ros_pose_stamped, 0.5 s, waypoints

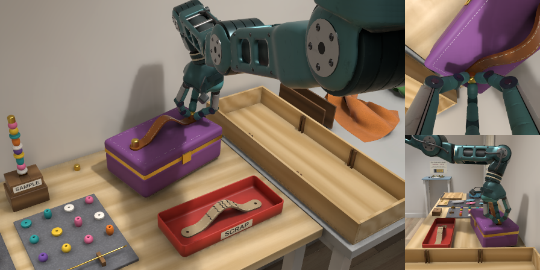R 567 -308 119, 27 0 -96, 95 15 27, 10, tips 0 -15 151, 11 7 150, -11 6 150. Base. Camera -95 508 754, 51 -66 -56, -78 -63 3
pose: {position: {x: 0.5669, y: -0.3078, z: 0.1186}, orientation: {x: 0.647, y: 0.750, z: 0.089, w: 0.105}}
gripper: {position: 0.0100}
thumb: {thumb_x: 0.0000, thumb_y: -0.0146, thumb_z: 0.1514}
index: {index_x: 0.0113, index_y: 0.0066, index_z: 0.1504}
middle: {middle_x: -0.0107, middle_y: 0.0062, middle_z: 0.1501}
base: {forward: 0.0000, left: 0.0000, turn_left: 0.000}

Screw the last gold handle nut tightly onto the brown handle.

pose: {position: {x: 0.5678, y: -0.3066, z: 0.1189}, orientation: {x: 0.954, y: 0.262, z: 0.052, w: 0.134}}
gripper: {position: 0.0062}
thumb: {thumb_x: 0.0000, thumb_y: 0.0077, thumb_z: 0.1382}
index: {index_x: -0.0106, index_y: -0.0071, index_z: 0.1343}
middle: {middle_x: 0.0113, middle_y: -0.0068, middle_z: 0.1341}
base: {forward: 0.0000, left: 0.0000, turn_left: 0.001}
